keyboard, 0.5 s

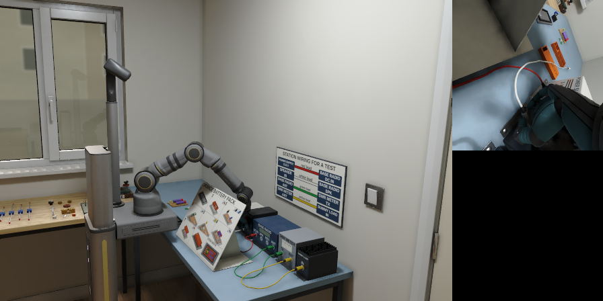R 104 726 1759, 35 93 -9, -48 26 84, 12, tips 15 22 90, 14 57 92, 5 37 60. Base. Camera 760, 0 18 98, 100 -2 0

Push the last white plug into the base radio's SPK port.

> a16 r37 w8 k1 e3 j1 z3 thumb -1 -3 0 index -2 2 0 middle 0 -1 2
